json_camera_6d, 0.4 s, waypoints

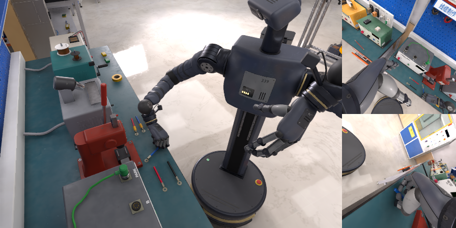R -58 172 1130, -14 89 43, 82 35 -46, 0, tips 17 36 106, 19 55 107, 7 44 69, -10 40 62, -21 40 56. L 212 34 572, -56 14 82, 29 -89 35, 96, tips 15 12 123, 21 -106 124, 4 -106 125, -13 -107 122, -28 -104 102. Camera 893, 0 -73 -68
{"right": {"position": [-0.058, 0.172, 1.130], "rotation": [0.555, -0.287, 0.781, 0.820, 0.346, -0.456], "gripper": 0.000, "thumb": [0.017, 0.036, 0.106], "index": [0.019, 0.055, 0.107], "middle": [0.007, 0.044, 0.069], "ring": [-0.010, 0.040, 0.062], "little": [-0.021, 0.040, 0.056]}, "left": {"position": [0.212, 0.034, 0.572], "rotation": [-0.778, -0.430, -0.458, 0.286, -0.892, 0.351], "gripper": 0.096, "thumb": [0.015, 0.012, 0.123], "index": [0.021, -0.106, 0.124], "middle": [0.004, -0.106, 0.125], "ring": [-0.013, -0.107, 0.122], "little": [-0.028, -0.104, 0.102]}}

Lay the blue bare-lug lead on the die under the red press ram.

{"right": {"position": [-0.047, 0.159, 1.127], "rotation": [0.554, -0.289, 0.781, 0.821, 0.346, -0.455], "gripper": 0.000, "thumb": [0.018, 0.043, 0.102], "index": [0.020, 0.048, 0.103], "middle": [0.007, 0.044, 0.066], "ring": [-0.010, 0.040, 0.058], "little": [-0.021, 0.041, 0.053]}, "left": {"position": [0.212, 0.035, 0.572], "rotation": [-0.779, -0.429, -0.457, 0.286, -0.892, 0.351], "gripper": 0.096, "thumb": [0.015, 0.012, 0.123], "index": [0.021, -0.106, 0.124], "middle": [0.004, -0.106, 0.125], "ring": [-0.013, -0.107, 0.122], "little": [-0.028, -0.104, 0.102]}}
